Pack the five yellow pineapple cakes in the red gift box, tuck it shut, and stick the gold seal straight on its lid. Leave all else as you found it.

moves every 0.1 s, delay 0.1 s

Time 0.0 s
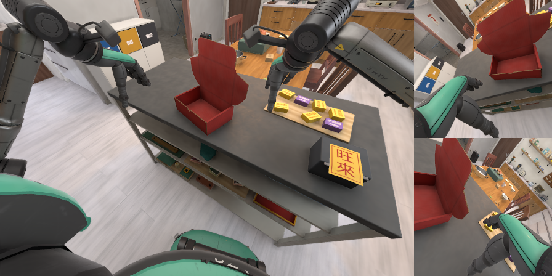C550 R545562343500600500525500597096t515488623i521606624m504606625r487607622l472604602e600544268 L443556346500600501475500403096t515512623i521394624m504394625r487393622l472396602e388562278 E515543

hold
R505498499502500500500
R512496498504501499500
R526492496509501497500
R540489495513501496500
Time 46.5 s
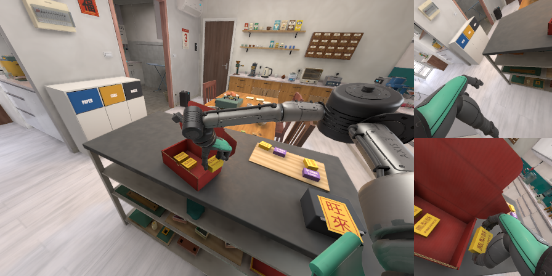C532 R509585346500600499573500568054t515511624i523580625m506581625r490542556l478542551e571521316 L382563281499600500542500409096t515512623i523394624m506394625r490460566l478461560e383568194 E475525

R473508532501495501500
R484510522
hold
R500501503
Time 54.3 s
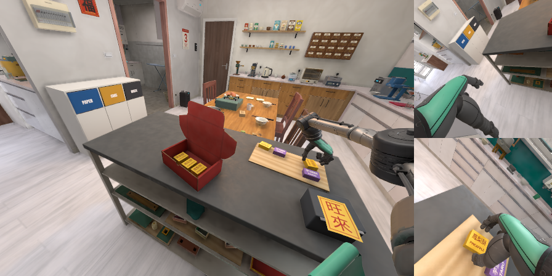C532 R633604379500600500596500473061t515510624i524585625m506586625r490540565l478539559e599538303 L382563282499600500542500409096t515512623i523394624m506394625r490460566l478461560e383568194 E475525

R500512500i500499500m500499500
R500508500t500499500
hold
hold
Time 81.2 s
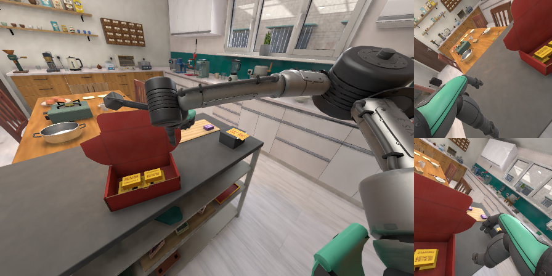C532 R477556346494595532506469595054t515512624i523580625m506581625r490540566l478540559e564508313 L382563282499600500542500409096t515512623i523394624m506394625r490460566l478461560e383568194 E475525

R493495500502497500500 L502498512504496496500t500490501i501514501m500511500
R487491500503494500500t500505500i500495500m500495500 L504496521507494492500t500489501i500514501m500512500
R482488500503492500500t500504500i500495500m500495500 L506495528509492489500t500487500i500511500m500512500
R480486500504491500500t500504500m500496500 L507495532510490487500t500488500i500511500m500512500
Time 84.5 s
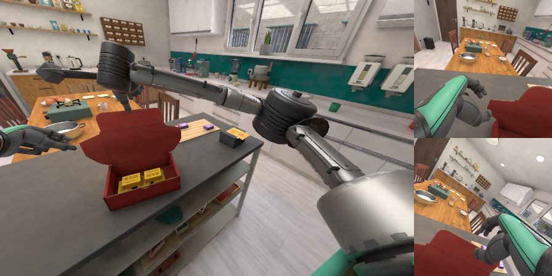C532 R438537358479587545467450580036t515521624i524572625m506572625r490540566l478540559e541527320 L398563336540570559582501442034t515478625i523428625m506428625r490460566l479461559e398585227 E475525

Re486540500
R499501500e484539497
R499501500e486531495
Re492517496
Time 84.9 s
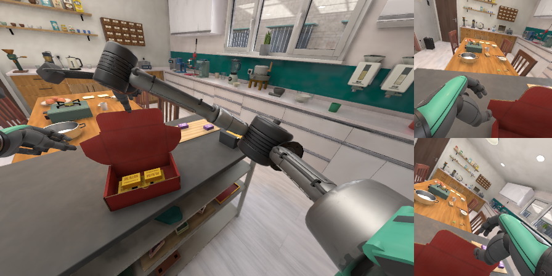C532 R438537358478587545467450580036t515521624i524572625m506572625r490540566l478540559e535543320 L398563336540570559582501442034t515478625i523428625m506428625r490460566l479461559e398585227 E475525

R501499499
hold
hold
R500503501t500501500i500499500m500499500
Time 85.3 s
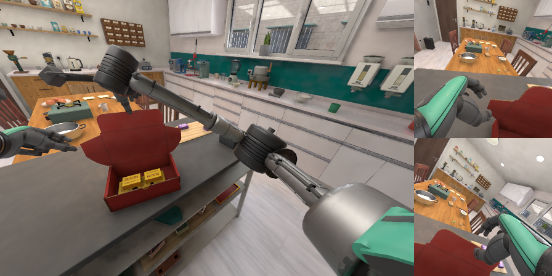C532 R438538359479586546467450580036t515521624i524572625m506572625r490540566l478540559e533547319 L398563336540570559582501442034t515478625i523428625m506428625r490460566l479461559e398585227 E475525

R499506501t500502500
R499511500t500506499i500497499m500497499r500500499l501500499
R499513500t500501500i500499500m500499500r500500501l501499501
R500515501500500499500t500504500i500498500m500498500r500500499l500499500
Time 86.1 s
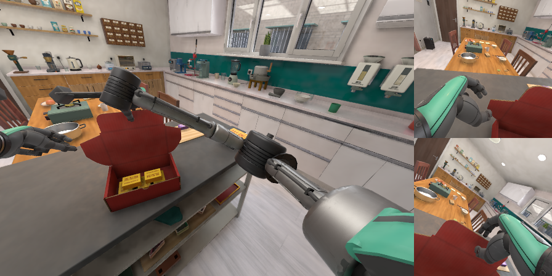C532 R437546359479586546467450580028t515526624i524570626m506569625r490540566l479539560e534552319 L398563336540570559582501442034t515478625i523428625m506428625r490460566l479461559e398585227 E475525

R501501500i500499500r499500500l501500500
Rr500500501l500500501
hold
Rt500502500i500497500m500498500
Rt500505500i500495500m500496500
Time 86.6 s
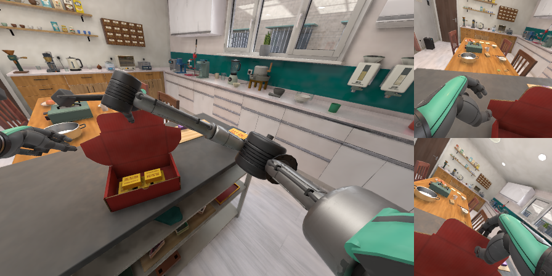C532 R437547360479586546467450580028t515525624i524568625m506568625r490540566l479539560e535552319 L398563336540570559582501442034t515478625i523428625m506428625r490460566l479461559e398585227 E475525

Ri500495500m500496500
Rt500504500i500494500m500495500
Rt500503500i500495500m500495500
Rt500503500i500494500m500495500
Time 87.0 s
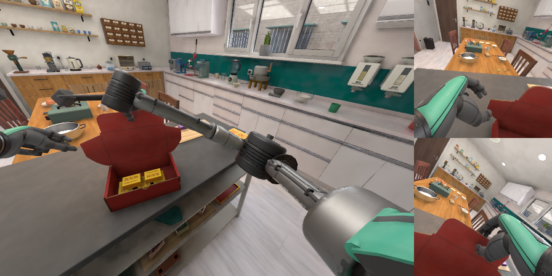C532 R437547360479586546467450580017t515530624i524562626m506563625r490540566l479539560e535552319 L398563336540570559582501442034t515478625i523428625m506428625r490460566l479461559e398585227 E475525

Rt500503500i500494500m500495500
Rt500504500i500494500m500495500
Rt500504500i500494500m500495500
Rt500504500i500495499m500495500
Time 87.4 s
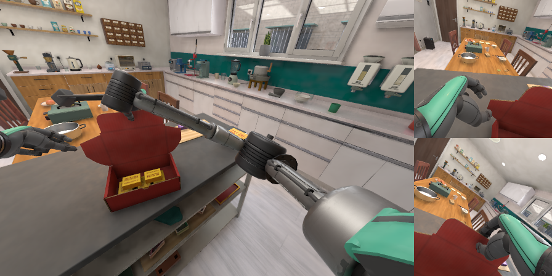C532 R437547360479586546467450580006t515534624i524555626m506556625r490540566l479539560e535552319 L398563336540570559582501442034t515478625i523428625m506428625r490460566l479461559e398585227 E475525

Rt500502500i500498499m500495500
Rt500503499i499497499m500500499r500500499l500500499
Rt501508497i499496498m500499498r500500498l500500498
Rt501512496i498494498m500497497r500500497l501500497
R500500499r500500497
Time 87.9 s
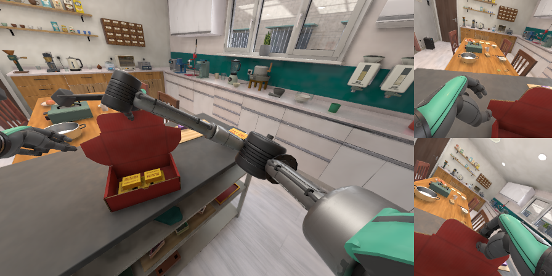C532 R437547360479587546467450580002t515536624i524552625m506553624r490540565l478539559e535552319 L398563336540570559582501442034t515478625i523428625m506428625r490460566l479461559e398585227 E475525

R502500496503500501500t501510497r500500497l501501497
R504502492507500503500i499494498r500500497
R505504489512500505500r500500497l501501498
R506507488515500507500r500500497l500500498
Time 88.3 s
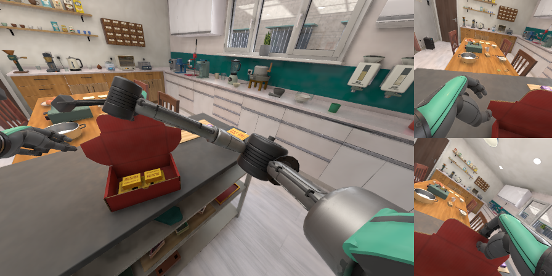C532 R438547358477583551468444577001t515537624i524552626m507553624r490540561l479540555e536554319 L398563336540570559582501442034t515478625i523428625m506428625r490460566l479461559e398585227 E475525

R506509488517500508500e518514500
R505512489517500508500r500501497l500500498
R504515491518500508500
R503518492518500507500
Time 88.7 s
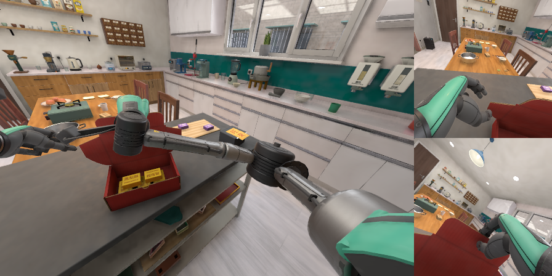C532 R440548353468566568476425561001t515538623i524554626m507554624r490541558l479540553e543558319 L398563336540570559581501442034t515478625i523428625m506428625r490460566l479461559e398585227 E475525

R503521493518500507500t501508498m499495498r499501499l500501499
R502524494517500507500
R501526497517500507500t501505498i497489496m499493497r500501499l500501499e508515494
R501526498518500507500e505513494
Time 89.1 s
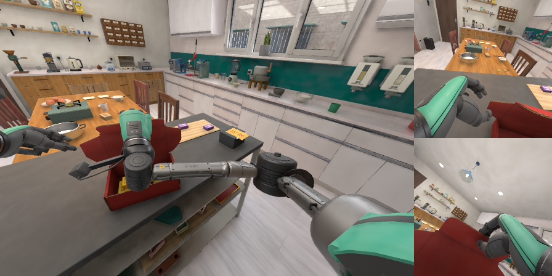C532 R441553350462542582486409540000t515541623i524554626m506555625r490542557l478541552e547565317 L398563336540570559582502442034t515478625i523428625m506428625r490460566l479461559e398585228 E475525

R500526499517500507500
R500526500515500507500t501506498i498492497m499495499r499501499
R499524502513500506500
R498521504511500504500t501508497m500497499
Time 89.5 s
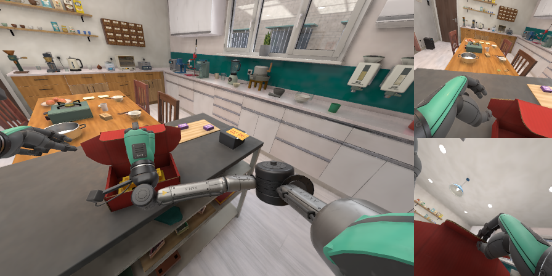C532 R442560349459521589495402521000t515538623i524552626m506553624r490542556l478541551e548571314 L398563336540570559582501442034t515478625i523428625m506428625r490460566l479461559e398585227 E475525

R497519506508500503500
R497518507506500502500
R497515505503499501500
hold
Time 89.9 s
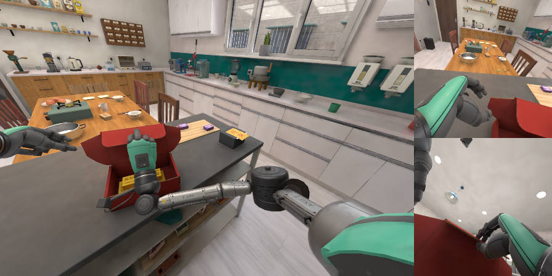C532 R441565351458506591501400507002t516537624i525553626m506554624r489543556l478541551e545574313 L398563336540570559582502442034t515478625i523428625m506428625r490460566l479461559e398585227 E475525

R499504500498500498500
R500497498496500497500
R502491495494500497500e506494504
R502487493493500497500
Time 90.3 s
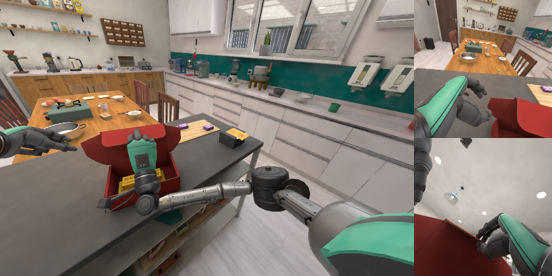C532 R441565350458507591501400508002t516537623i525553626m506554624r489543556l478541551e546574313 L398563336540570559582501442034t515478625i523428625m506428625r490460566l479461559e398585227 E475525

R502488494495500497500
R501491496497500498500
R501496498498500499500
hold
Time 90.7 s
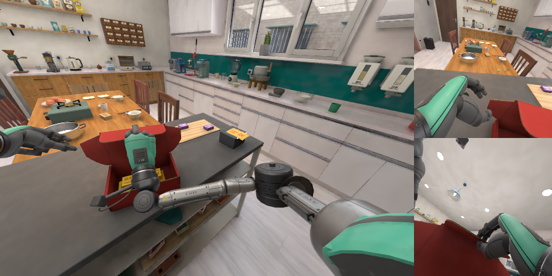C532 R442561348458513590498401513000t515538623i524552626m506553624r489543556l478541551e548572314 L398563336540570559582501442034t515478625i523428625m506428625r490460566l479461559e398585227 E475525

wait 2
R500500500t501504499i499496498m500498499
R500499500t500499500i500499500m500499500
R500497500i500501500m500501500
R501495498t500498500i500502500m500502500
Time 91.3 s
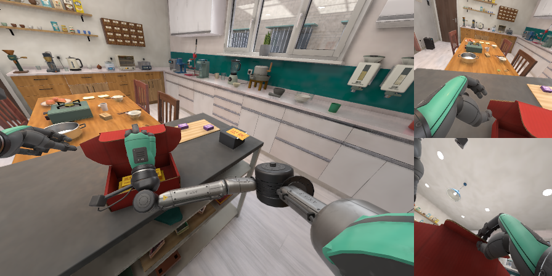C532 R442560348458514590498401514001t515537623i525553626m507554625r489543556l478541551e548572314 L398563336540570559582501442034t515478625i523428625m506428625r490460566l479461559e398585227 E475525

R504494492t500498500i500502500m500503500
R508493484t500497500i500503500m500503500
R512493480498500500500t500491501i499512500m500511500r500500503l500499502
R516493480496500501500t500485501i500516500m500515500r500499504l500498505e511499500
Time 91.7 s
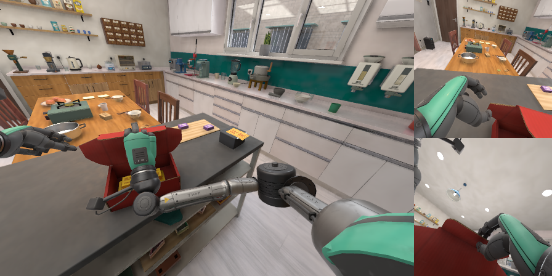C532 R445558343458514590497401514007t515535623i525557626m507558625r489543556l478541551e550572314 L398563336540570559582501442034t515478625i523428625m506428625r490460566l479461559e398585227 E475525

R520493487492499502500i499514499r500498507
R522493495488498503500t500494500
R524494505484498504500r500501503l501500502
R526495511482498505500r500500502l501500502
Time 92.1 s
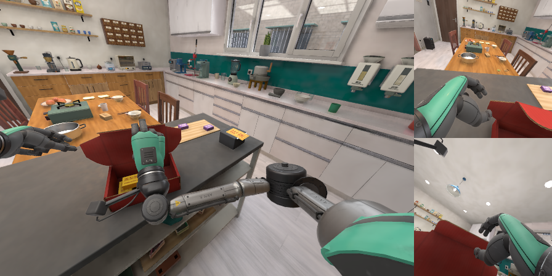C532 R453555339456525586500404527035t515522624i524572625m507572625r490540563l478539556e556572314 L398563336540570559581501442034t515478625i523428625m506428625r490460566l479461559e398585227 E475525

R527496513481498506500r500500502e528492499
R527495513480498506500r500499503l500500502
R527495514480498505500r500500502
R526495514480498505500r500500501
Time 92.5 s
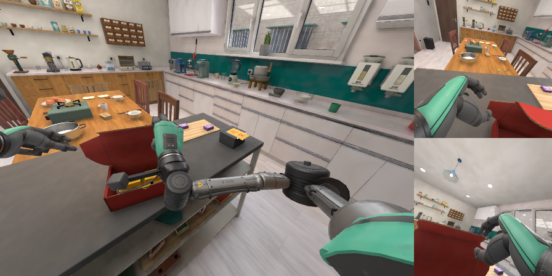C532 R463554344451543575506415553035t515522624i524572625m507572625r490540566l478539559e567569313 L398563336540570559581501442034t515478625i523428625m506428625r490460566l479461559e398585227 E475525

R525496515480498505500l501500501
R524497517480498505500i500499500e529484495
R522498519480498505500e528482494
R520498521480497505500e525483493
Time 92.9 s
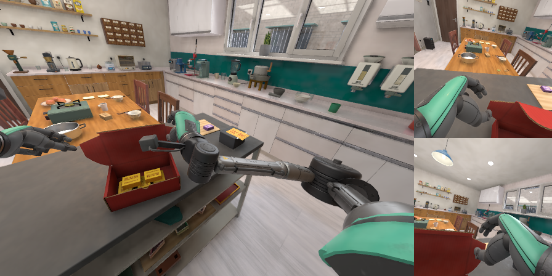C532 R473554350445559559509434574035t515522624i524572625m507572625r490541566l479539560e579564311 L398563336540570559581501442034t515478625i523428625m506428625r490460566l479461559e398585227 E475525

R518499523480497505500e522485493
R516500525480498505500e518485495
R514500527480498506500e513488496
R513501528480498506500e509490497
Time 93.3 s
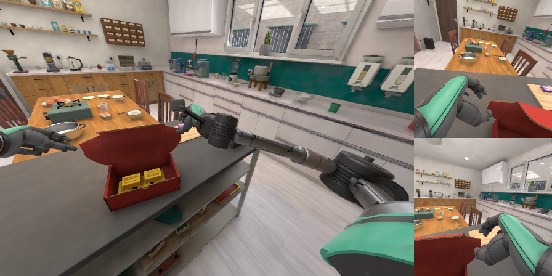C532 R480554359438568539510458590034t515522624i524571625m507572625r490541566l479539560e588557308 L398563336540570559582501442034t515478625i523428625m506428625r490460566l479461559e398585227 E475525

R512502528480497505500
R511501528481497505500
R507504525482498505500
R502509522485498504500
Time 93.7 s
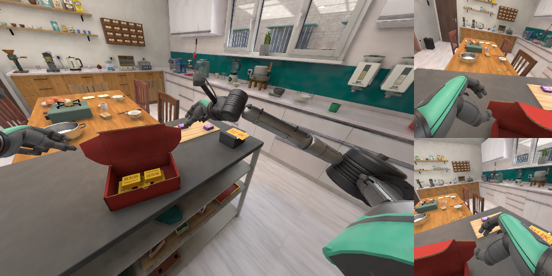C532 R484554370432571517509485598034t515522624i524571625m507572625r490541566l479539560e591554307 L398563336540570559582501442034t515478625i523428625m506428625r490460566l479461559e398585227 E475525

R493514515490499503500
R486517510494500501500
R484517504
R488512501500500500500
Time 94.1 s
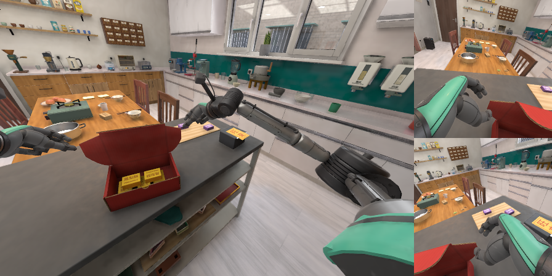C532 R481560375429570506508499600034t515522624i524571625m507572625r490541566l479539560e586556310 L398563336540570559582501442034t515478625i523428625m506428625r490460566l479461559e398585227 E475525

R494507500
hold
R500500500500500500500
hold
Rt500502500i500498500m500498500 L500500500t500497500i500503500m500503500
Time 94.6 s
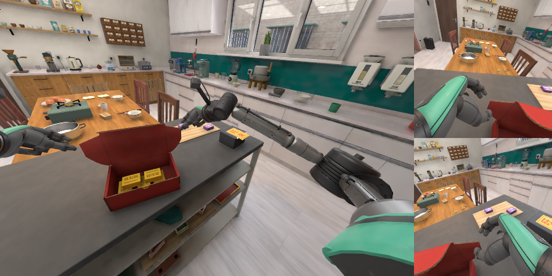C532 R478563375429570506507498600034t515522624i524571625m507572625r490541566l479539560e584557311 L398563336540570559582501442034t515478625i523428625m506428625r490460566l479461559e398585227 E475525

R498502500i500499500m499500500 L502503502t501494499i500502500m500503499
R495505499t500506500i500498500m500498500r500500498l500500498 L505506505t501484497i500507499m500507498r500500498l500500498
R492509499500501500500t500499500i500501500m500500501r500499500l500499500 L508509508t500497500i500501500m500502500r500499500l501500500
R490511500t500502500i500498500m500498500l500500499 L509510510t500503501m500500501r500500501
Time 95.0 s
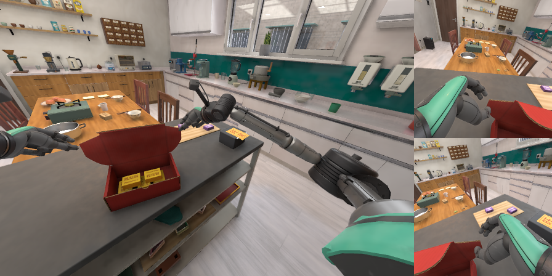C532 R477564375429570507507498600029t515526624i524570625m506570625r490541565l479539559e583558311 L399565337540570559582501442020t515468623i523433625m506433624r490460565l479461559e398585227 E475525

R490512500t500499500i500499500m500499500r500500501l500500501 L510511511501499500500r500500501l500500501
R490512499501501500500t500502500i500499500 L510511510
R491510499t500506499i500498500m500497499r500501498l501500499 L509510509t500502500
R493507499t500511498i500496499m500495499r500500497l501500497 L506508507
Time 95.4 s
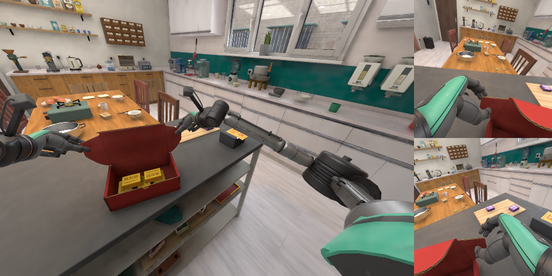C532 R473569375429570508509497600028t515526624i524569625m506569625r490540566l478539559e580560311 L403569342540570559582502443027t515474625i523432625m506432625r490460566l479461559e401587229 E475525

R497503500t500498500i500499500m500499500r500500501l500500501 L504505504
R499501500i500501500r500500502l500500502
Ri500502501r500500502l500500502
L500499499
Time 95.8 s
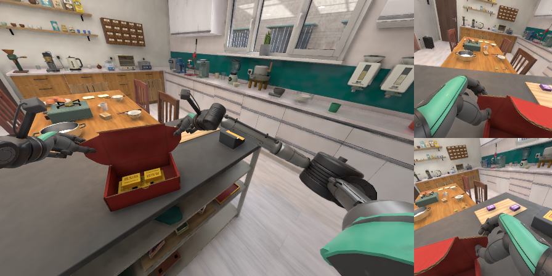C532 R472570375429570508509497600026t515527624i524567625m506567625r490540566l478539560e579561312 L405571343540570559582502443028t515475625i523432625m506432625r490460566l478461559e403588230 E475525

Rt500499501
hold
Rt500504501i500495500m500496501 Lt500494500i500505500m500505500
Rt500506500
Rt500506500i500494500m500495500 Li500505500m500506500
Rt500506500i500494500m500494500 Lt500495500i500505500m500506500
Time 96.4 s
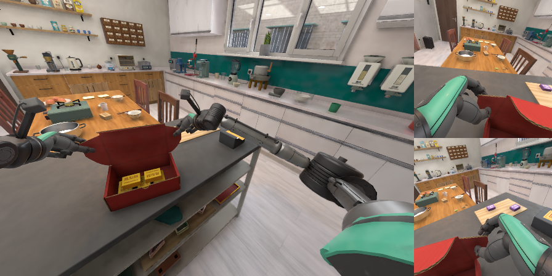C532 R472570375429570508509497600022t515528625i524565626m506565626r490540566l479539560e579562312 L405571343540570559582502443020t515471625i523435625m506435626r490460566l478461559e402588230 E475525

Rt500505500i500494500m500494500 Lt500495500i500505500m500506500
Rt500505500i500494500m500495500 Lt500495500i500505500m500500499
Rt500506500i500494500m500494500 Lt500495500i500505500
Rt500506500i500494500m500494500 Lt500495500i500505500
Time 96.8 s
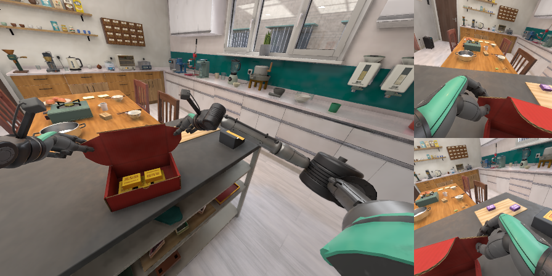C532 R472570375429570508509497600009t515534625i524558626m506558626r490540566l479539560e579561312 L405571343540570559582502443009t515465625i523441625m506440626r490460566l478461559e403588230 E475525

Rt500502499i500496499m500499499 Lt500495500i500505500
Rt500508497i499497498m499496497r500500499l500500499 Lt500495500i500506500
Rt501514494i499496497m499493495r500500497l501500497 Lt500496499i500503499m500502500
Rt502518493i498495497m499491495 Lt501490496i499505497m500505498r500500498l500500498
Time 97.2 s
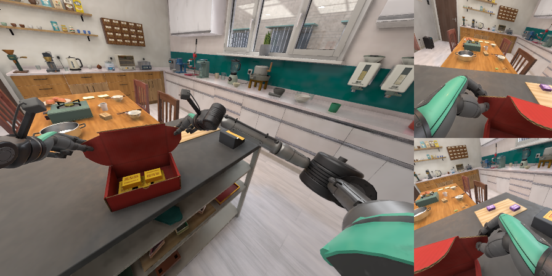C532 R472570375429570508509497600003t515536625i523552625m506557626r490540566l478539559e579561312 L405571343540570559582502443003t515460625i524446626m506438625r490460566l478461559e402588230 E475525

Rt502516494i499495498r500500497l501501497 Lt501484493i498507496m500508497r500500497l501500497
Rr500500497l501501497 Lt501483493i498508496r500500497
R501499498500502500500 L501499498500499501500i498509497r500500497l501499497
R502500494500505500500r500500497l500500498 L503499495500496500500t502485494r500500497
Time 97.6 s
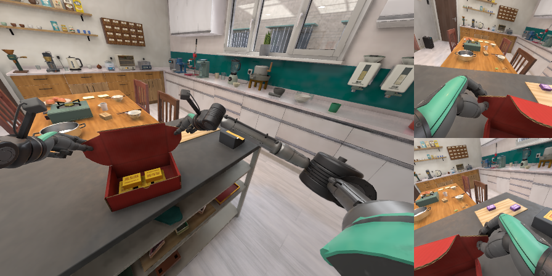C532 R471570375429570508509497600000t515538624i523551624m506556625r490540562l479540556e579562312 L405571343540570559582502443000t515458624i524447625m506440624r490460563l479461557e403588230 E475525

R503500489500508500500r500500497l500500498 L506500491500492500500m499507498r500500497l500500498
R503500485500511501500e500501499 L510500488501489500500r500500497l500500498
R500500482500513501500r500501497l500501498 L514500488500487500500
R497501481500514500500 L517501489500486499500m500507497r500499497l500499498
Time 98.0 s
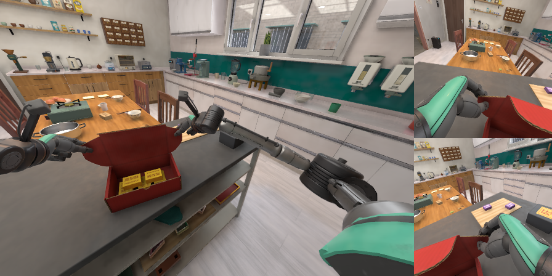C532 R472571372430570515519497598000t515539624i523551624m506557625r490540559l479540553e579562311 L407571340534570563587502451000t515458624i524447625m506440625r490460560l479460554e404590229 E475525

R493501480499514500500 L519501492500486499500
R489501480499514501500t503512496i498494498m500489496r500501499l500501499 L522501496500487500500
R486501481500513501500i498492497m500491497 L523501499500487500500t503487495i497511495r499499499l500499499
R484501483500513500500i498490496m500495499r500501499 L523501502500487499500
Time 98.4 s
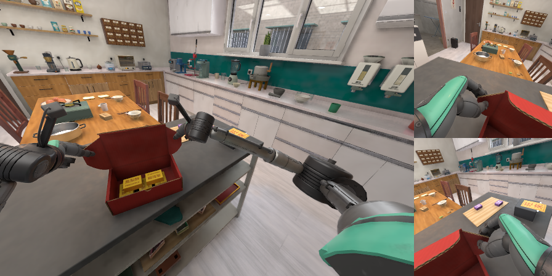C532 R472571366434569529539498592000t516540623i524553625m506554624r490541557l478541551e574565313 L412571337520569569595502470000t515457623i524445626m506442624r490459557l479459552e409593231 E475525

R484502485500512500500t500514495m500499500r499501499 L522501504500488499500m500502499r500499499l500499499
R483502486500510501500i498491496 L521501505500490500500i497512496m500501500r500499499
R486504486502507502500e479503503 L519504502502493501500e509501508
R491507484504503502500t497513495r500501500 L516507497505497502500t499487495m500502500r500499499
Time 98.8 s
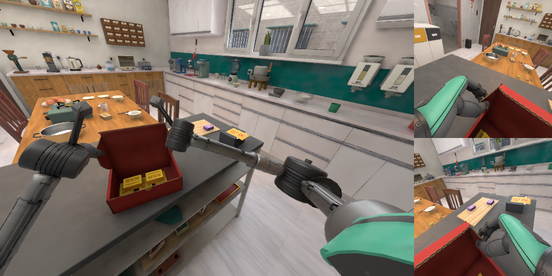C532 R467571361440569541555498584000t519540624i524556626m506552624r490542556l478542551e563568315 L418571337508569572599502488000t518458624i524442626m506445623r490458556l478458551e415593238 E475525

R496511482506500503500 L514512492507500503500
R499515481507498504500 L513515489507502503500
R500518482507497504500t495511495i498486495 L512517489507502503500t497488495i498516494m500502498
R500520484507496503500 L510520489507503503500
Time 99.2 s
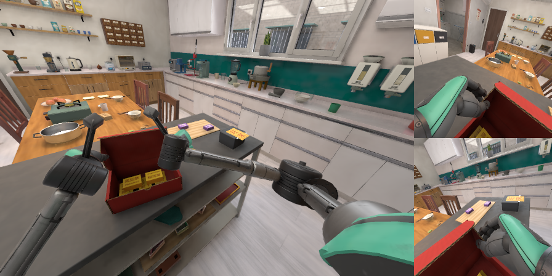C532 R468573356440562551560493579001t519541624i524559626m506554624r490543556l478542551e562570314 L422574334501562579600507494000t518458624i524440627m506445624r490457556l478458551e416597233 E475525

R500522486507496503500 L509522490507503504500
R499523487507496503500t499514494i497487496m499495497 L508523491507503503500
R499525488507496502500 L507524493506503503500e495505473
R500525490507496502500 L506525495506503503500e494503474
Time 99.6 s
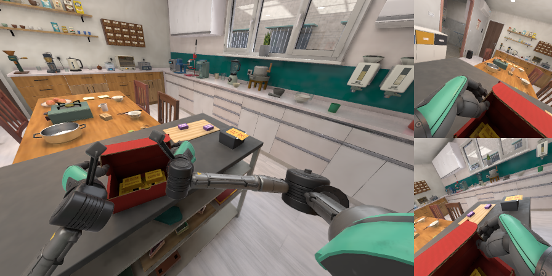C532 R470578351436551558561486578001t518540623i525559626m506553624r490543556l478542551e568574311 L424579328497551586599514495000t518458624i526440627m506445622r490457556l478458551e414601222 E475525

R500522492505496502500 L506522496505504503500t498487495m500501501
R499518494503497501500 L505517497503504502500
R498513497501497500500 L504513499501503501500
Rm500498499
